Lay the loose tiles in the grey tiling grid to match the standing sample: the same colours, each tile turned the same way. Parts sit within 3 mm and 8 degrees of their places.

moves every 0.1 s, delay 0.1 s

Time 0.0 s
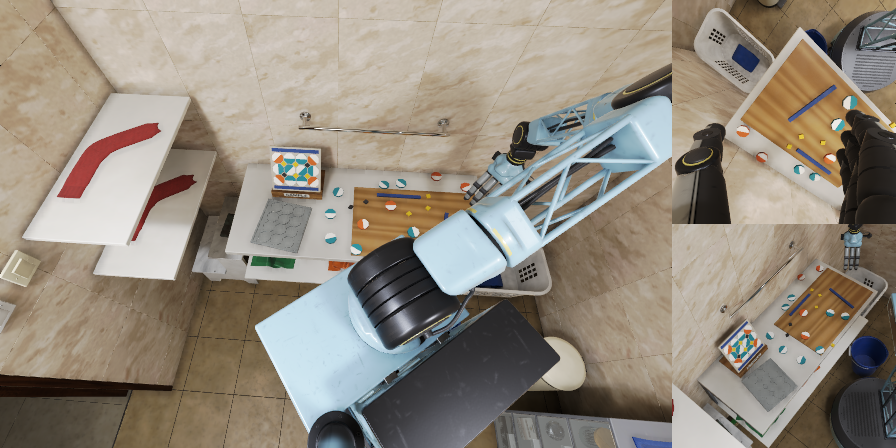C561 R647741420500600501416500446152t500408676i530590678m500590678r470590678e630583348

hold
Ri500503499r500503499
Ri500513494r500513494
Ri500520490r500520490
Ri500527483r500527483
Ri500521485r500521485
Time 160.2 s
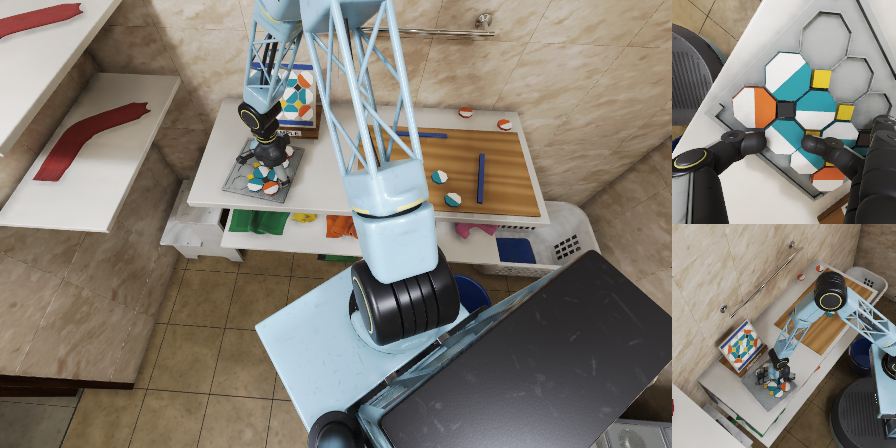C561 R451707413497600504448495585041t500467658i530617664m500531660r470616664e498537374

Rt500498500i500503497m500502500r500505497
Ri500506495r500506495
Ri500508493r500505495
Ri500508493r500504496
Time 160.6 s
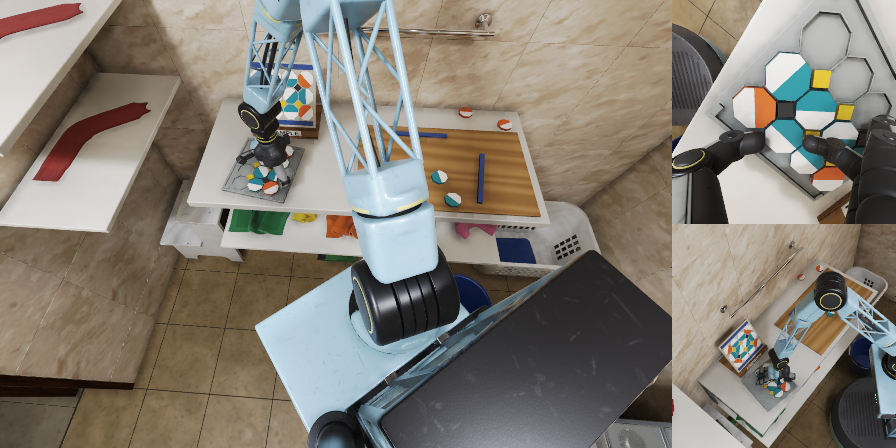C561 R451707413497600504448495585045t500465658i530617664m500533660r470620661e498537374

R500498500r500505496
R500494500r500503497
R500491500r500505496
R503487500500501500500t500502500m500496500
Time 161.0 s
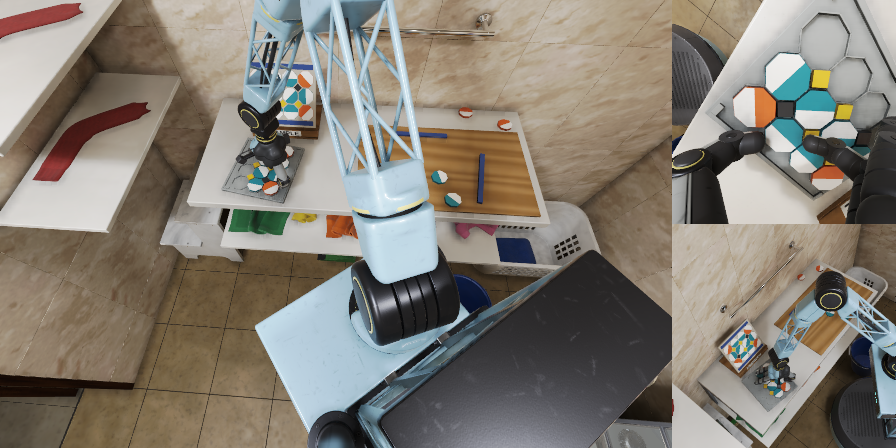C561 R451706413497600504448495585046t500465658i530623659m500533660r470622659e498537374

R507484502t500505500m500493500
R516481506500502500500t500508500m500490500
R526479511500504500500t500511500m500489500
R538478515500506500500t500510500m500495500
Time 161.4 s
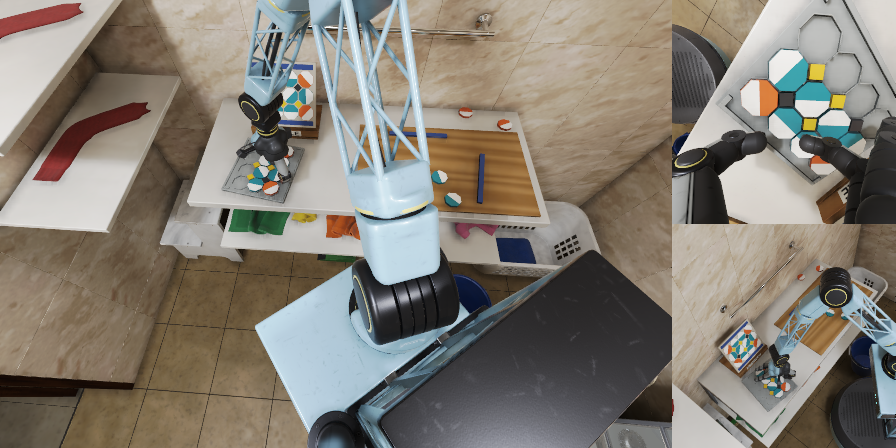C561 R455700414497600505449494586035t500468658i530623659m500527660r470624657e503532371

R551478519499507500500t500501500
R559483522499508501500t500497499i500500499m500498499r500498502e546491497
R561490523499508501500t500498500i500502498m500498500r500500499e544496500
R561497523500508500500t500503500m500497500e539500502
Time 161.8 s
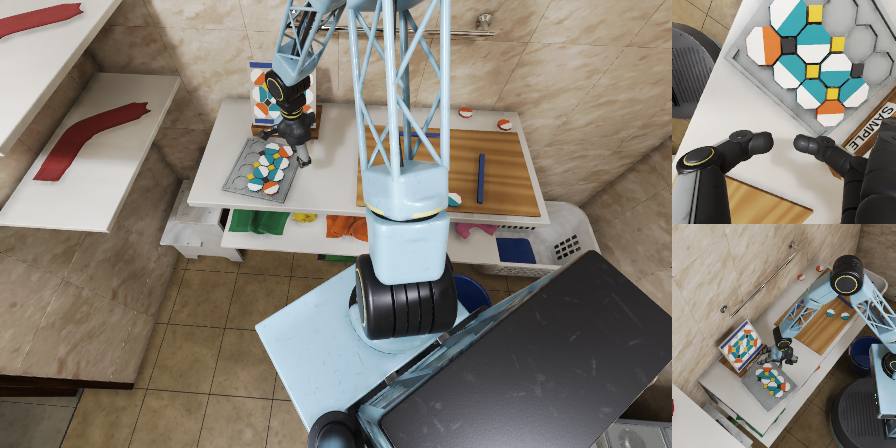C561 R474691422497600505458494591024t500474658i530622659m500522660r470624657e518527368

R559500523500509500500t500501500m500499500
R560500523500509500500t500502499i500502498m500498499r500502498
R561500523500508500500t500502500i500503497m500499500r500505496
R560500524500508500500t500501500m500499500
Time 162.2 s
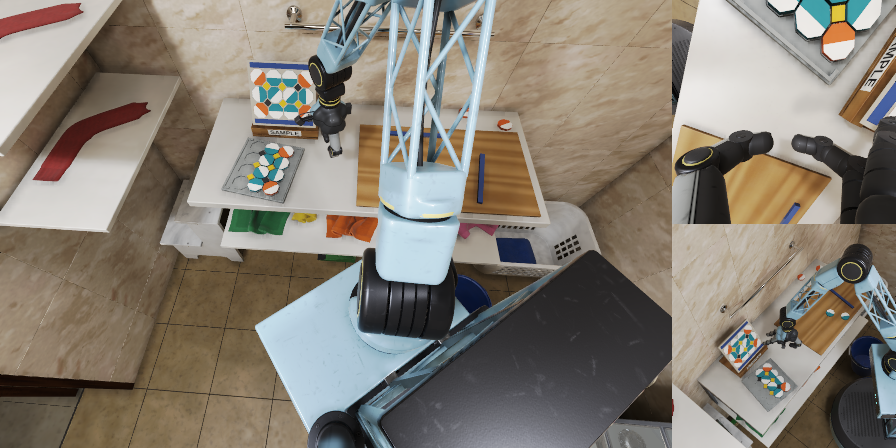C561 R499690431497600505469494595021t500475658i530622660m500519660r470620661e533527369

R560500523500509500500i500502498m500499500r500503497
R561500523500509500500t500502500i500504496m500501500r500503497
R561500523500508500500t500503500m500501500r500503497e535509502
R560504523500508500500i500503497
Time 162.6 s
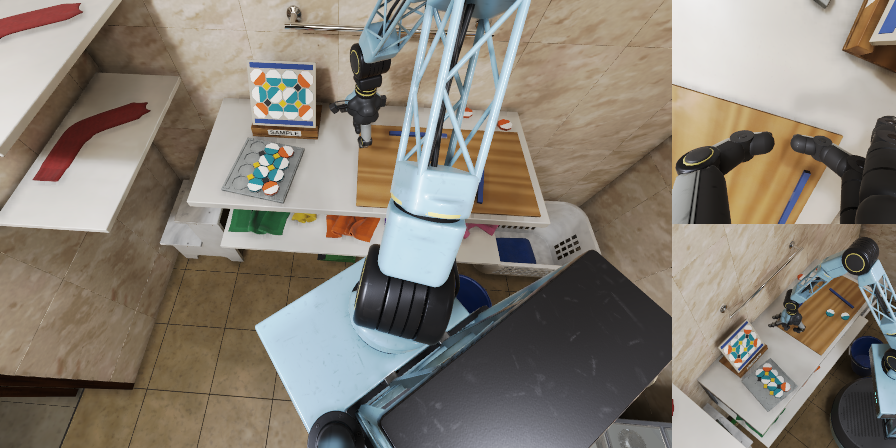C561 R524690441497600505481495598019t500476658i530620661m500518660r470621660e547530369

R560511523501508500500i500503497r500505496
R560518523501509500500
R560520523501509500500i500503497r500503497
R557519522500508500500i500503497
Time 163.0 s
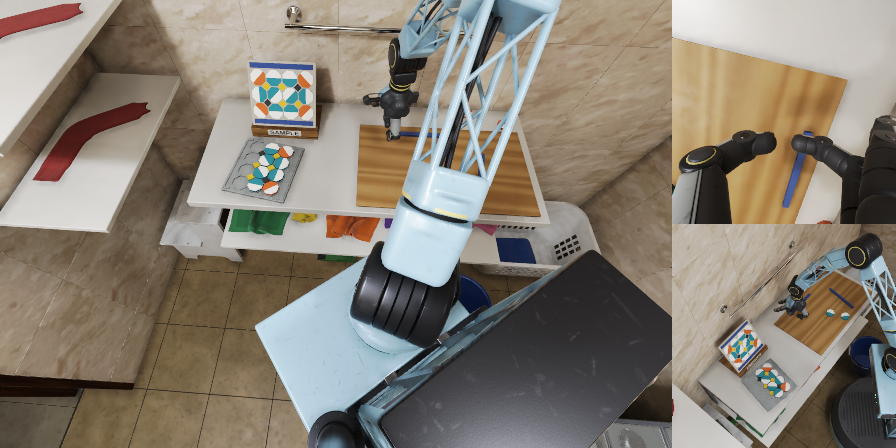C561 R549694450497600505493494600017t500479658i530619662m500519660r470624658e560537373

R552516520500507500500i500503497e529524509
R542513517501506500500i500503497
R532510512501504500500i500504496
R520507508501503500500
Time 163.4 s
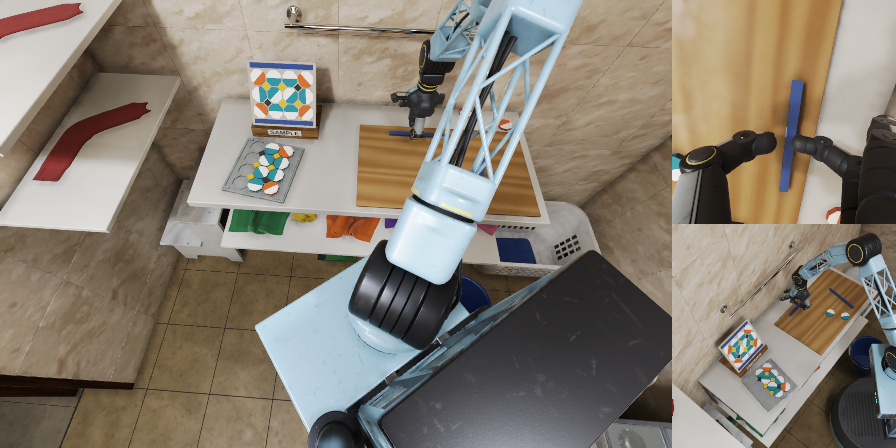C561 R570701458497600505503495600017t500479658i530616664m500519660r470625656e572547377

R511504504i500506495
R505502502
hold
Ri500505496
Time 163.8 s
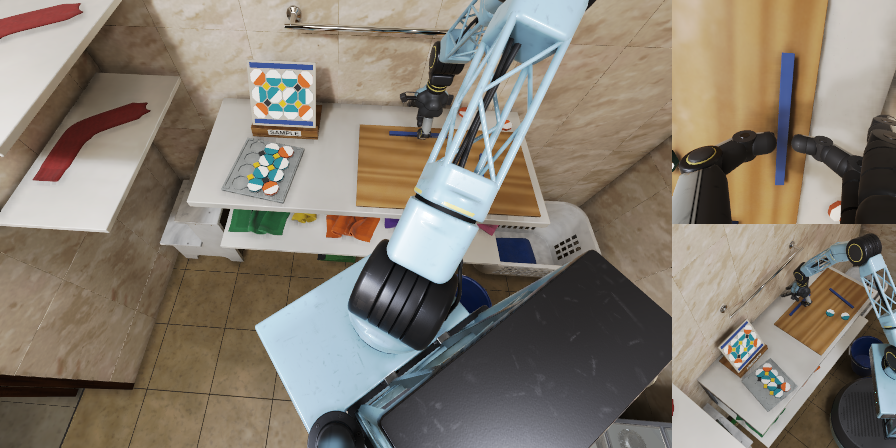C561 R576703461496600506506494600017t500479658i530617664m500519660r470625656e575550378

Ri500505496
Ri500505496
Ri500504496
hold
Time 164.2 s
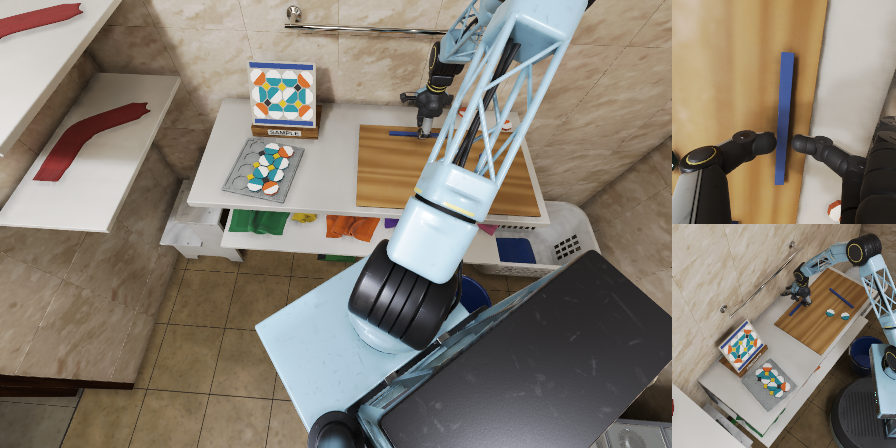C561 R577703461497600506506494600017t500479658i530622660m500519660r470625656e575550378

hold
R500500500500500499500
hold
R499499500500500498500
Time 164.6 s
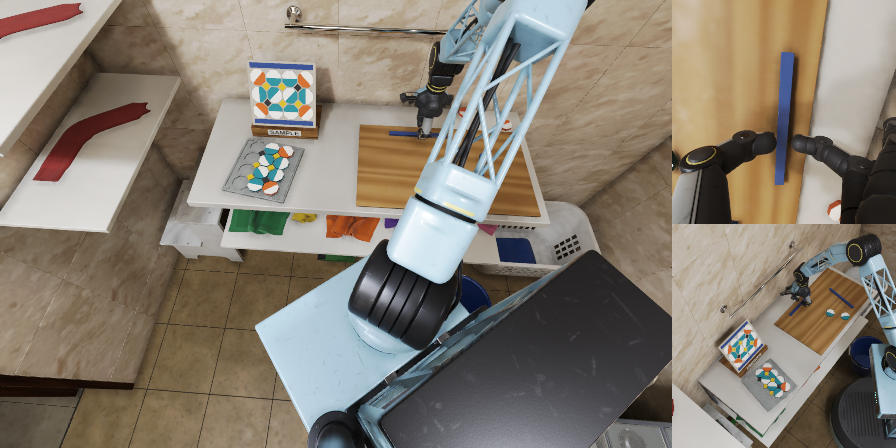C561 R577703461497600506506494600017t500479658i530624657m500519660r470625656e575550378

R500499499500501497500
hold
R499500500
hold
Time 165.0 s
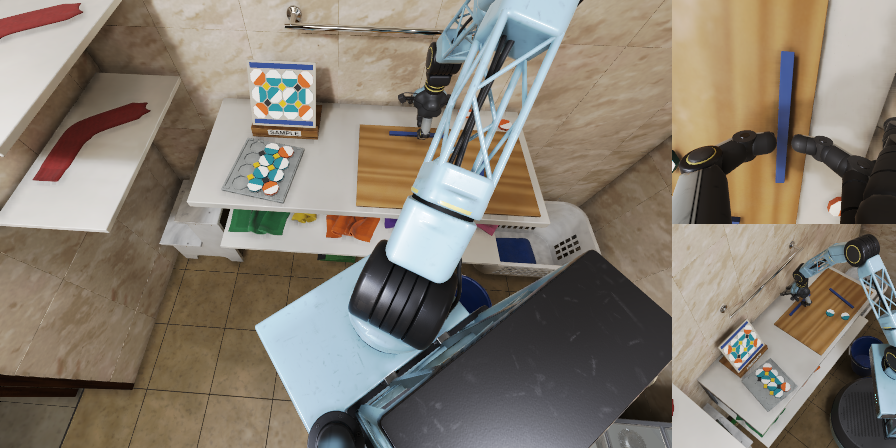C561 R576703461500600506507494600017t500479658i530624657m500519660r470625656e572549379

hold
hold
hold
hold
R500506500
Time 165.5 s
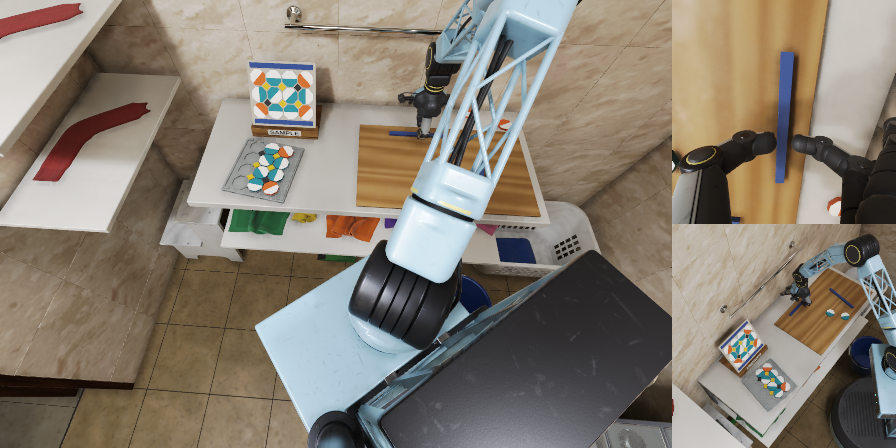C561 R576703461500600506507494600017t500479658i530624657m500519660r470625656e572549379

R500512500
R499513500
R500510500500500499500t500502500m500498500
R500506500t500505500m500495500
